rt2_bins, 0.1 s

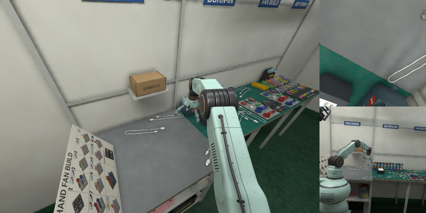R 563 -336 150, 7 1 -100, 99 8 7, 142, tips 0 -92 141, 79 46 141, -79 46 141. Base. Camera 50 169 731, 71 -38 -59, -47 -88 0

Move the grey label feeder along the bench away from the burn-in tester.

0 129 127 128 128 128 128 0 128 128 128 128 128 128 128 128 128 128 128 128
